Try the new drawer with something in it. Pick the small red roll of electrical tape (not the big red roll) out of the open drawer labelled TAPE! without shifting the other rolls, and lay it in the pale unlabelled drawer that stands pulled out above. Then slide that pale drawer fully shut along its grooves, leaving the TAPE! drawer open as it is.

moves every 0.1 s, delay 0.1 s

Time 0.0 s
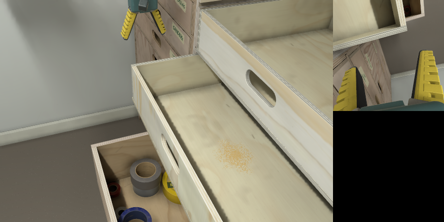C539 R486620488500600500406500466092e422574525

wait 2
R501500500
R501499500
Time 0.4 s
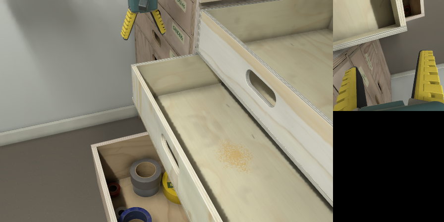C539 R486620488500600500406500466092e422574525

R500498500
R499496500
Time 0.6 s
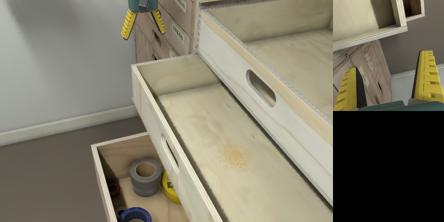C539 R486620488500600500406500466092e423576525

R500495500500500499500
R503495499499500498500e502507500
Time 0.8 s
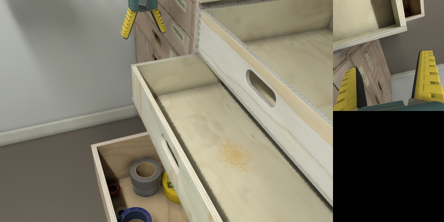C539 R486619488500600500406500466092e423576525

R503496498499500497500e505524499
R503498499498500496500
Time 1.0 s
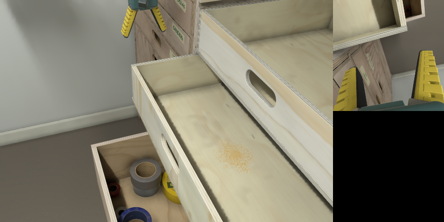C539 R487618488502600499406501466092e423577525

R502500499498500495500
R500502501498500495500
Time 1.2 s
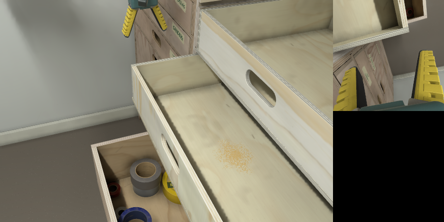C539 R487618487505600498406504466092e424585525

R498502500498500496500
R498501501
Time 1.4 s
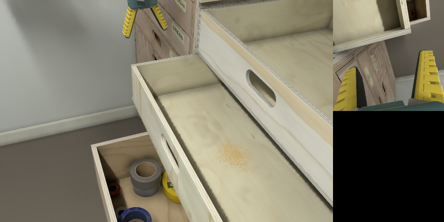C539 R487618487509600496406507466092e424591525

hold
R500500500
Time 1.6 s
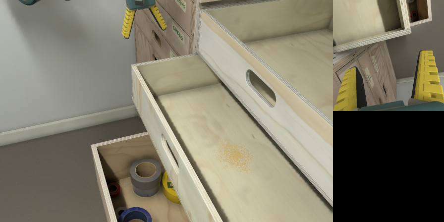C539 R487618487510599495406508466092e423593525

hold
R497507502500500501500e495498502
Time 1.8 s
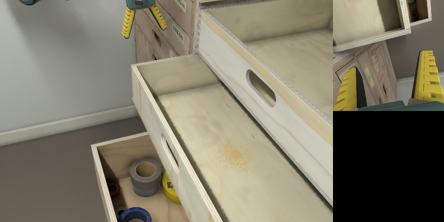C539 R487618487510599495406508466092e423593525

R493516505500500502500
R487528510501500503500
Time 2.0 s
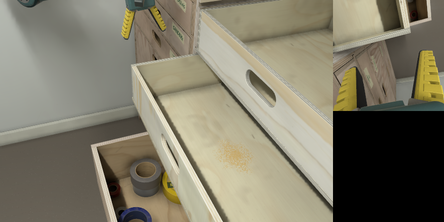C539 R486620488509599495406507466092e422592526

R482537513501500502500e480527509
R475545516501501502500
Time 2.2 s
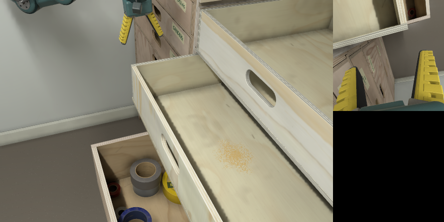C539 R483627491508600496406506466092e420597527

R471547517502502502500
R469547517503503502500
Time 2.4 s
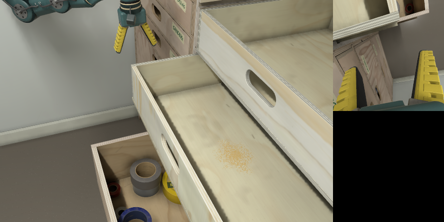C539 R477637494506600497406505467092e415606530

R467547518503504502500
R465546519504505502500
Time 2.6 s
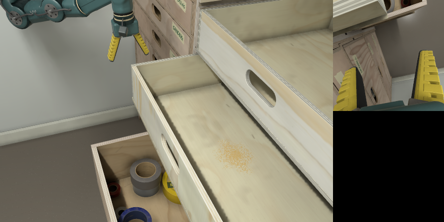C539 R472645497505600498405505469092e408615532

R464546519505505502500
R464545518506506503500
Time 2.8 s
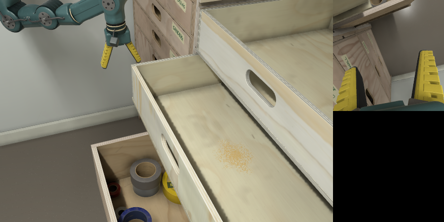C539 R462657503504600501404505473092e400624535

R463545519507506503500
R463544520508506503500
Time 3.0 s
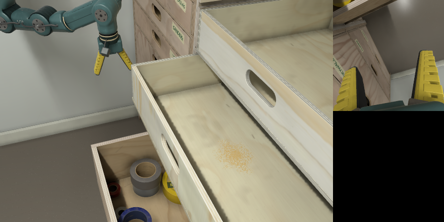C539 R455667507503600506403504478092e392631537

R462543520509507503500
R464541520510507503500
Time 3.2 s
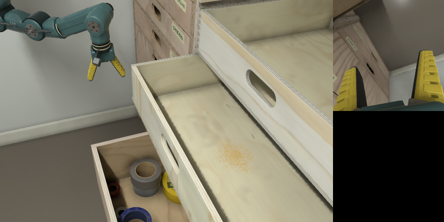C539 R446677511502599512402504483092e384637539

R466538519510506502500
R474530515508505501500
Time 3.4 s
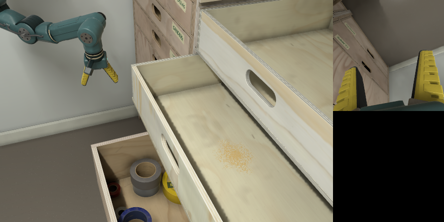C539 R439686516501598519401503489092e376642541

R482520510506504501500
R491511506
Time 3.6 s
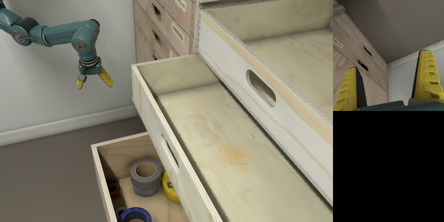C539 R433692519501597524400503492092e370645543

Re494487502
hold
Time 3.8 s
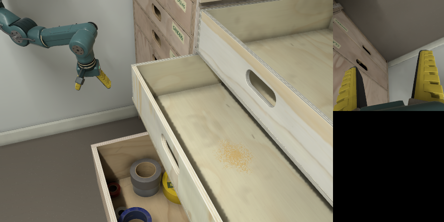C539 R432693520501597526400503493092e367646544

R500499499500500500500
Re498494501
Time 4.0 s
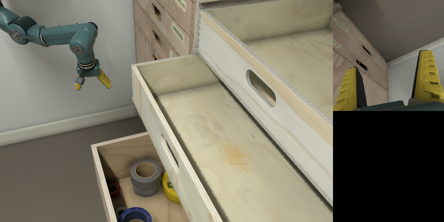C539 R432693520501597526400503493092e367644544

Re499494500 B504500500
B513500500
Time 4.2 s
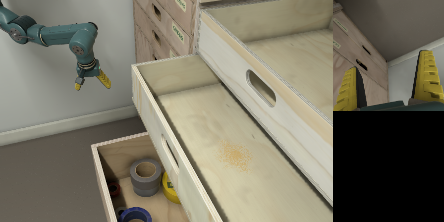C539 R432693520501597526400503493092e367643544

B525500500
R500500499 B536500500
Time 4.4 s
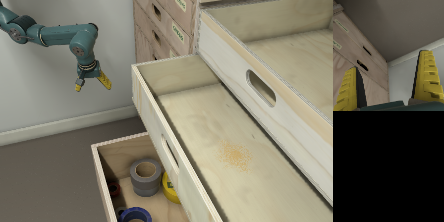C539 R433693517501597526400503493092e368642541

B545500500
B553500499
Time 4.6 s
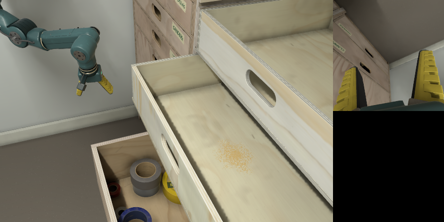C539 R436693509501597526400503493092e370642534

B559500499
B563500500
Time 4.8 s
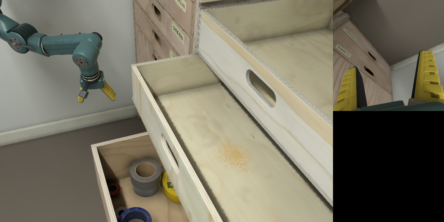C539 R440693497501597526400503494092e374642524

B565500500
B564501499
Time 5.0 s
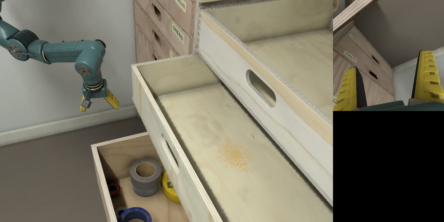C539 R445693483501597526400503494092e378642511

B560501499
B555500500
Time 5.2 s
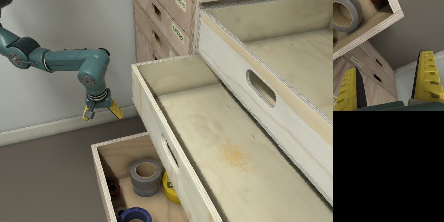C539 R450693470502597526400503494092e384642497

B548500500
B540500500
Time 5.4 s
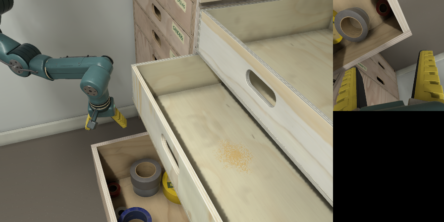C539 R454693459501597526400503494092e388642485

B530500500
B518500500
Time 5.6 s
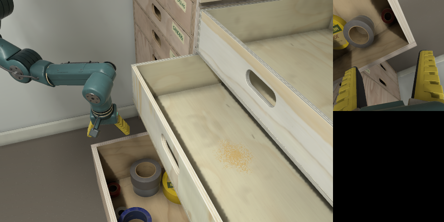C539 R457693451501597526400503494092e391642476

B507500500
hold
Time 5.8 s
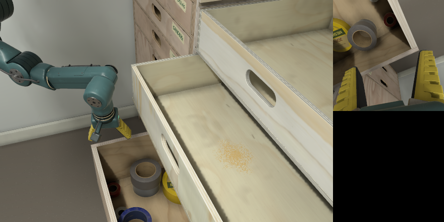C539 R458693448501597526400503494092e393642472

hold
hold
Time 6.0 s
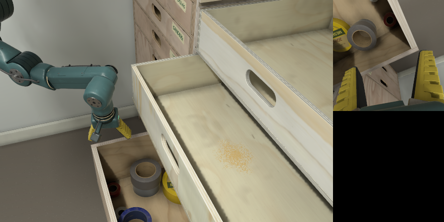C539 R458693448501597526400503494092e393642472

hold
hold
R500502500
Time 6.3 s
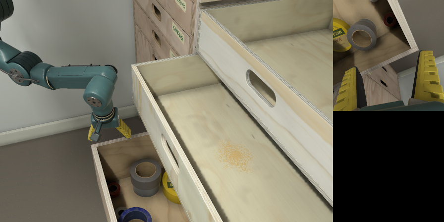C539 R458693448501597526400503494092e392642472

R500506500e500506500
R500509500e500510500
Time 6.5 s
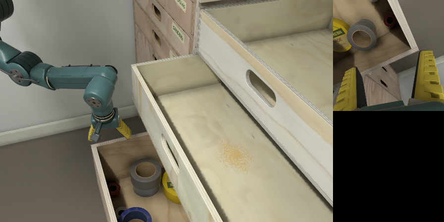C539 R458694448501597526400503494092e392642472

R500507500e500508500
hold
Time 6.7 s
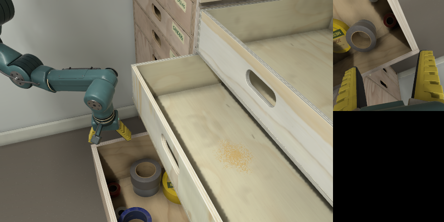C539 R458696448501597526400503494092e392645472

hold
hold
hold
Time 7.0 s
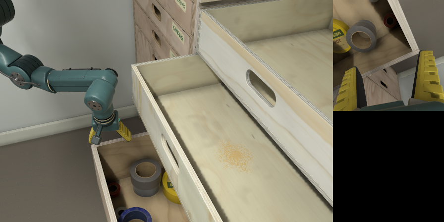C539 R458696448501597526400503494092e393645472

R502507500499502500460
R504515499497505500460
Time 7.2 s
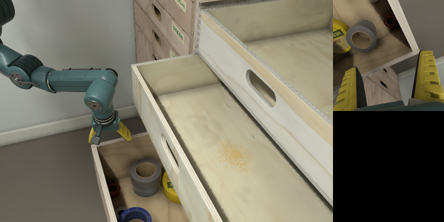C539 R458697448502597526400503494092e393645472

R507526498496509500460
R509535498495512499460
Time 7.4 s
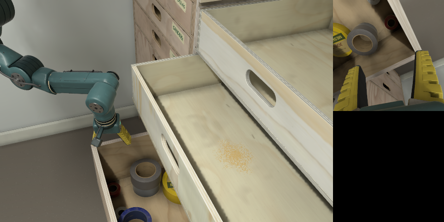C539 R459701448503597523400503499079e393646472

R510540498493514500460
R509541498492515501466
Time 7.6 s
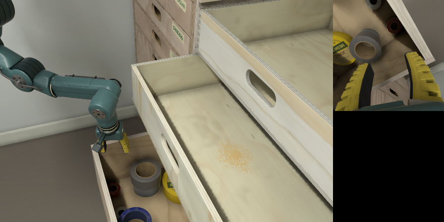C539 R461709447504598519400503509053e393648473

R508540498493516502500
R506540498493516503500
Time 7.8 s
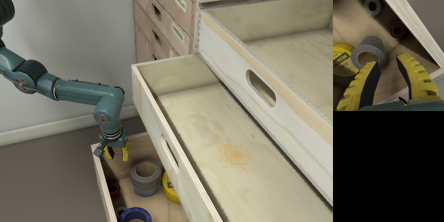C539 R463718447505599513402502520027e394651473

R504539497494515505500
R501537497494514507500
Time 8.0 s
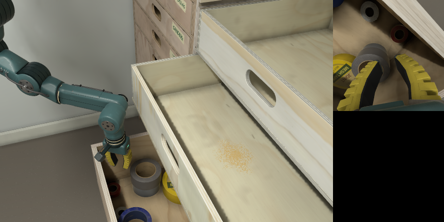C539 R464727446502600508405500531027e396653473

R498535497495514508500
R495534498496513508500
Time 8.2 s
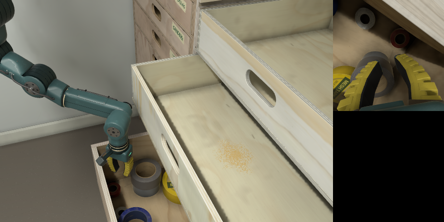C539 R464735446496600504409495541027e400654473

R493532498496512508500
R493528498497511507500
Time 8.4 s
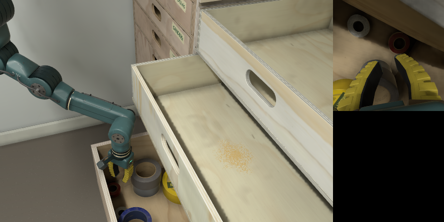C539 R463743445490599502414490550027e404655472

R494521499499509505500
R496514499499506504500
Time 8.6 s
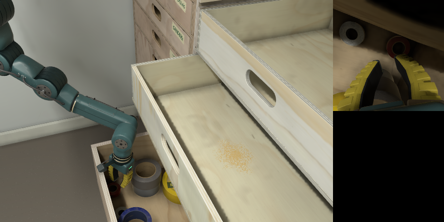C539 R461748445485599502419487557027e409656471

R498507499
hold
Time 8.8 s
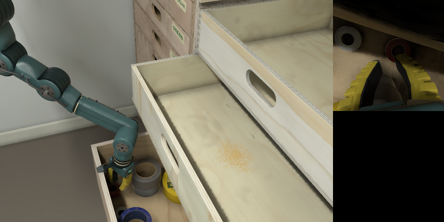C539 R460751445483598502421485560027e412656471

hold
hold
